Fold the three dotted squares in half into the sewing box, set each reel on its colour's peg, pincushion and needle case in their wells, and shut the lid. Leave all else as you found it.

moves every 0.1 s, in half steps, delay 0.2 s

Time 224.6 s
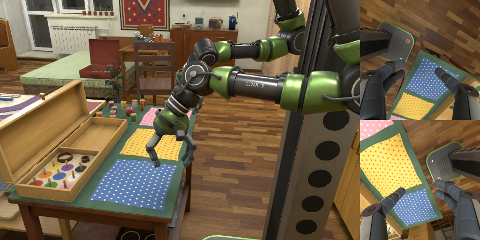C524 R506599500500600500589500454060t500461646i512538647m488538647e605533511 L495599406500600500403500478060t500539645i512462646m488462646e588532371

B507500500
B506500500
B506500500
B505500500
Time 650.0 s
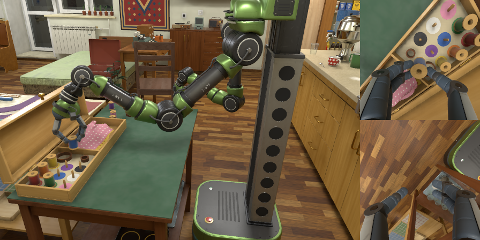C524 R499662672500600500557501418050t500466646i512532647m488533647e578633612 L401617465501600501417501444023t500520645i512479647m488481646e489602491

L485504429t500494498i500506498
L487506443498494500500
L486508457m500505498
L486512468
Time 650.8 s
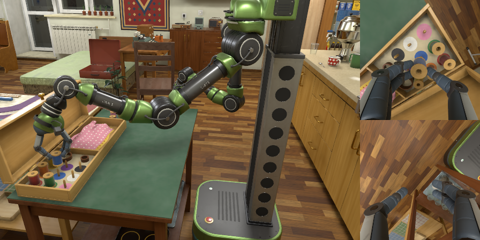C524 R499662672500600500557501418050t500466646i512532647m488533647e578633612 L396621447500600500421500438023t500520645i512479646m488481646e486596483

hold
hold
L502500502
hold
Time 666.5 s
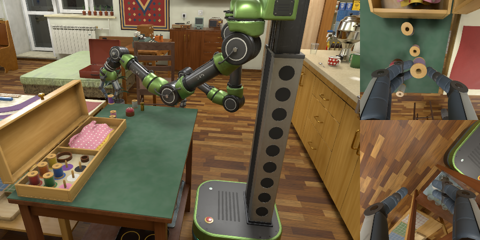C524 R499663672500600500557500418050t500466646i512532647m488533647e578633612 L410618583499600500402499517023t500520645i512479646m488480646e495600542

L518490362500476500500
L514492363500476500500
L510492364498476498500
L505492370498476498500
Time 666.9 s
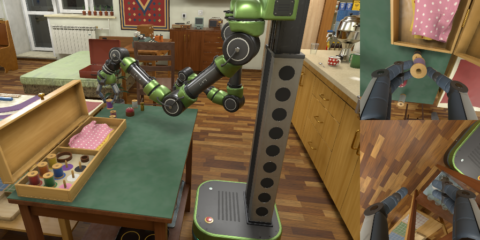C524 R499663672500600500557500418050t500466646i512532647m488533647e578633612 L413616560499600501400499503023t500520645i512479646m488480646e498608531

L500494377498476498500
L495498382500478500500t500493498i500509497m500506498
L491498382500478500500t500494499i500508498m500505499
L486498381500478500500
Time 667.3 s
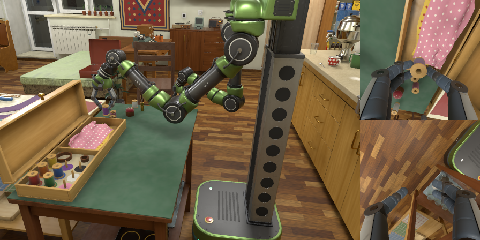C524 R499663672500600500557500418050t500466646i512532647m488533647e578633612 L413615539500600500401500490023t500520645i512479646m488480646e498610522

L484498377498476500500i500507498m500504499
L481500371498474500500t500493498
L481502367498472500500
L480502365500472500500
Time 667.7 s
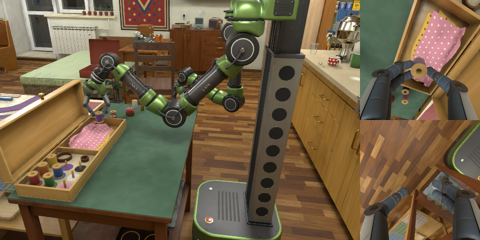C524 R499663672500600500557500418050t500466646i512532647m488533647e578633612 L410615518500600500403500476024t500520646i512479646m488480646e496611514

L478502366500472500500
L479502368500472500500
L477502372498472500500
L478502378498474500500
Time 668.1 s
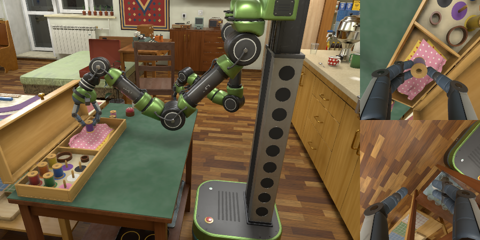C524 R499662672500600500557500418050t500466646i512533647m488533647e578633612 L406616496500600500408500460024t500520646i512479646m488480646e494609504

L479504386498478500500
L480504396500480502500
L482504406500482502500
L483506419500486502500
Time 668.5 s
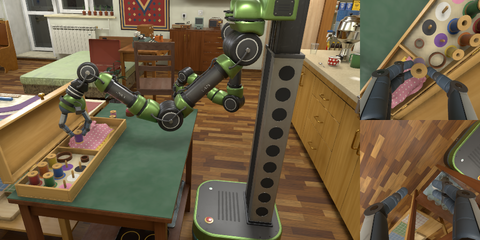C524 R499662672500600500557501418050t500466646i512532647m488533647e578633612 L402617476501600500415501448024t500520646i512479646m488480646e491605496

L486506435498490500500
L486508451
L485510464
L486514474
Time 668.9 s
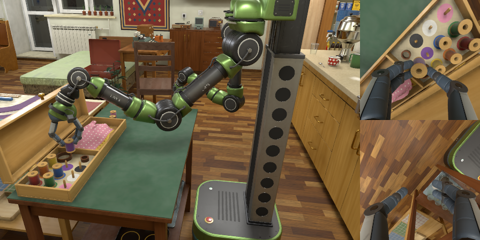C524 R499662672500600500557501418050t500466646i512532647m488533647e578633612 L400618464501600500418501442024t500520646i512479646m488480646e489602491

L489518481
L492520489
L497520494
L500514500
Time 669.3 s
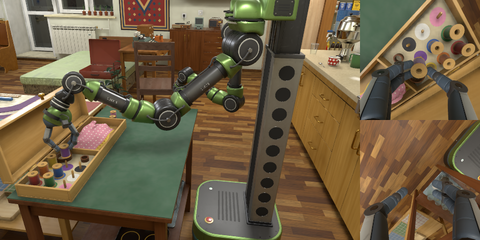C524 R499662672500600500557501418050t500466646i512532647m488533647e578633612 L397621460501600500419500442024t500520646i512479646m488480646e488600489

hold
hold
hold
L502498500
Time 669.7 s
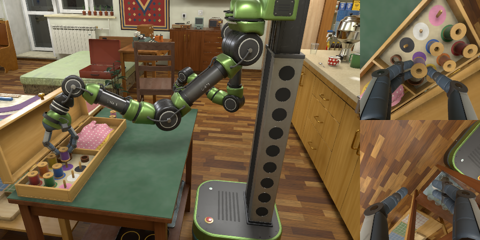C524 R499662672500600500557501418050t500466646i512532647m488533647e578633612 L397623459500600500419500442024t500520646i512479646m488480646e488601489

hold
L502500502
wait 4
L502502502
L502508502
L502514502
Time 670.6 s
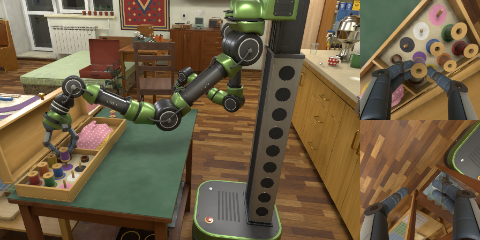C524 R499662672500600500557501418050t500466646i512532647m488533647e578633612 L397624460500600500419500442024t500520646i512479646m488480646e488601489

L500518500
L500522500
L502524500
L502524500
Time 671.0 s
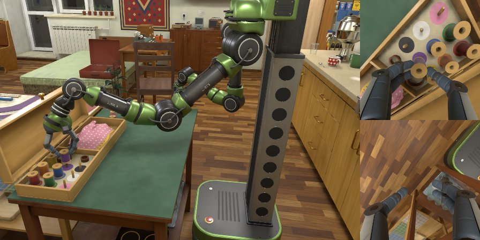C524 R499662672500600500557501418050t500466646i512532647m488533647e578633612 L396627460500600500419500442024t500520646i512479646m488480646e489602489

L502520500
L502516500
L502514502
hold
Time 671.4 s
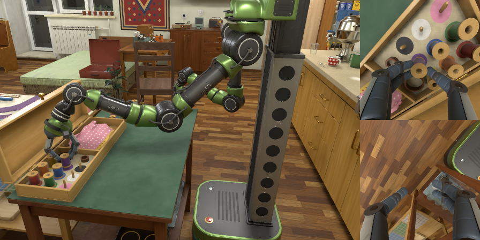C524 R499662672500600500557501418050t500466646i512532647m488533647e578633612 L396631460500600500419500442024t500520646i512479646m488480646e490603490

hold
hold
hold
Lt500496499i500503499m500502499
Lt500500501i500501500m500501500
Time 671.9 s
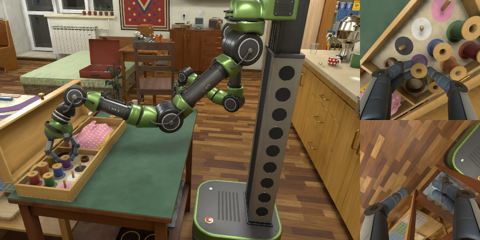C524 R499662672500600500557501418050t500466646i512532647m488533647e578633612 L396632460500600500419500442024t500520646i512479646m488480646e490603490

Lt500502500i500499500m500499500
Lt500503500i500497500m500497500
Lt500504499i500496500m500496500
Li500496500m500496500
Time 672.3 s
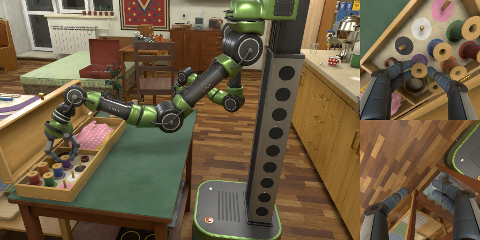C524 R499662672500600500557501418050t500466646i512532647m488533647e578633612 L396632460500600500419500442027t500523646i512477647m488479646e490603490

Lt500504500i500498500
hold
L502498500
hold
Lm500499501
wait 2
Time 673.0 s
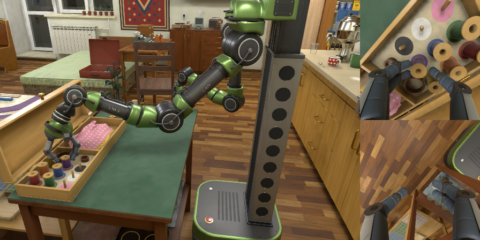C524 R499662672500600500557501418050t500466646i512532647m488533647e578633612 L396632460500600500419500442036t500527646i512474647m488474647e490603490

L502484502
L504470501
L504458501
L504456503
L506462511500502500500
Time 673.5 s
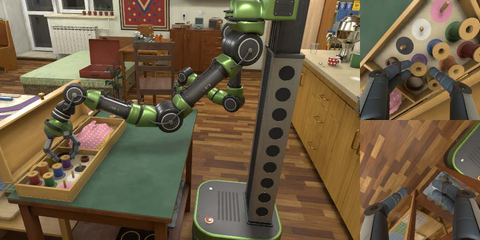C524 R499662672500600500557501418050t500466646i512532647m488533647e578633612 L397629460500600500419500442036t500527646i512474647m488474647e490603490

L509470523500504500500i500499500
L515478540500508500500
L522482560500510500500t500501500m500499500
L526484579500514500500i500499500
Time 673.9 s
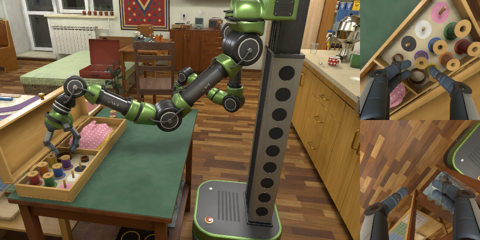C524 R499662672500600500557501418050t500466646i512532647m488533647e578633612 L397624462500600500418500443036t500527646i512474647m488474647e489602490

L531484597500518500500i500499500m500498500
L533486611500520500500
L536488620502522500500t500501500i500499500
L535488627502524500500i500499500
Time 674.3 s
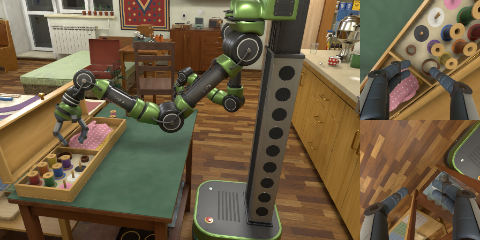C524 R499662672500600500557501418050t500466646i512532647m488533647e578633612 L402621478500600499412499452038t500528646i512473647m488472647e493607497

L535490631502524498500t500502500i500499500m500499500
L533492631500524498500i500499500
L531494631500524498500
L528494625500524500500
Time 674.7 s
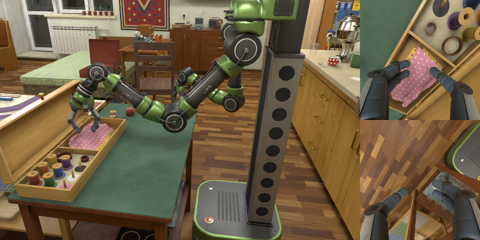C524 R499662672500600500557501418050t500466646i512532647m488533647e578633612 L408620500500600500407500464041t500530646i512472647m488472647e497611506

L526496620502522500500
L519498615502522500500
L515500613502522500500
L509502616500522500500
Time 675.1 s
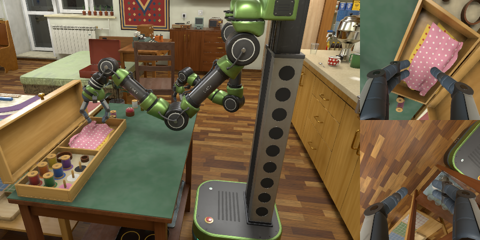C524 R499663672500600500557500418050t500466646i512532647m488533647e578633612 L412619518500600499403500475042t500530646i512472647m488471647e499613513

L508502620500522500500
L504504625500524500500
L502506627502526500500
L500508627502526500500
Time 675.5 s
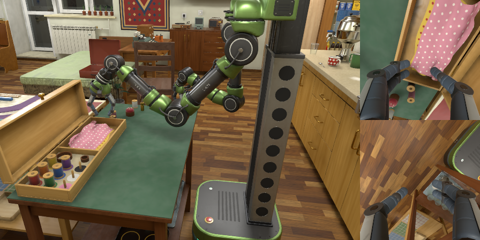C524 R499663672500600500557500418050t500466646i512532647m488533647e578633612 L413620541500600499400500490042t500530646i512472647m488471647e500612523

L498510623502524500500
L497510617502522500500
L498512609500520502500
L497512597500518502500
